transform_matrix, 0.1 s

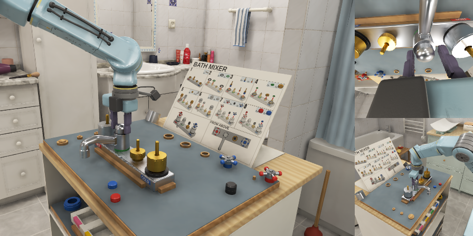R 567 79 914, 0 0 -100, -14 99 0, 45. Base. Camera 188 -541 1179, 64 70 -30, 75 -66 4
matrix: -0.990 -0.142 0.002 0.567 -0.142 0.990 0.002 0.079 -0.002 0.002 -1.000 0.914; gripper: 0.045
base: 0.000 0.000 0.000

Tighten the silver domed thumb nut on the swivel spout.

matrix: -0.812 -0.583 0.001 0.576 -0.583 0.812 0.003 0.084 -0.002 0.002 -1.000 0.915
